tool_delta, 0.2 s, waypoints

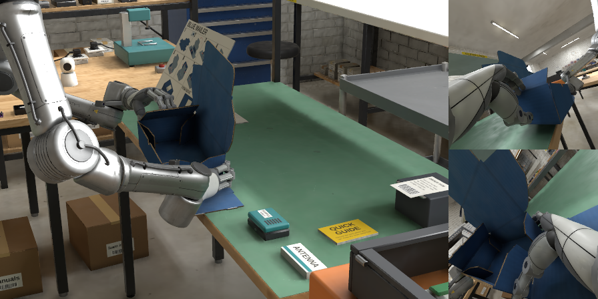R -96 656 1641, -42 8 90, 91 5 42, 104, tips 6 -40 114, 25 142 112, 6 143 112, -11 143 108. L -190 596 1843, 44 56 -70, -52 80 30, 54, tips 13 -16 134, 23 -89 135, 6 -82 133, -11 -86 131. Base. Camera 1477, -1 35 94, 100 2 0

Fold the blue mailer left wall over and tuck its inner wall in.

R500504508496503501500t500502501i500498501r498501499 L509502517472504518497t500500500i504510501m501497502r500501500 B500500500
